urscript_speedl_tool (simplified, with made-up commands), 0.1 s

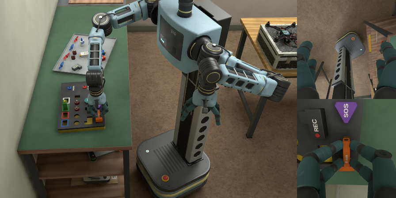R -210 1140 1073, 1 100 0, 99 -1 14, 7, tips 19 -12 130, 19 12 130, -19 12 130, -19 -12 130. L 223 873 813, 0 100 0, -99 0 15, 112, tips 19 66 131, 19 -66 131, -19 -66 131, -19 66 131. Base. Camera 2046, 2 70 72, 100 -3 0

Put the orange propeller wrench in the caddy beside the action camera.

right: speedl(in_tool([0.003, 0.001, 0.021, 0.00, 0.00, 0.00]), a=5)
right: rq_move(255)
right: set_thumb([0.000, 0.000, 0.000])
right: set_index([0.000, 0.000, 0.000])
right: set_middle([0.000, 0.000, 0.000])
right: set_ring([0.000, 0.000, 0.000])
left: speedl(in_tool([0.000, 0.000, 0.000, 0.00, 0.00, 0.00]), a=5)
left: rq_move(0)
left: set_thumb([0.000, 0.000, 0.000])
left: set_index([0.000, 0.000, 0.000])
left: set_middle([0.000, 0.000, 0.000])
left: set_ring([0.000, 0.000, 0.000])
set_base([0.000, 0.000, 0.00])
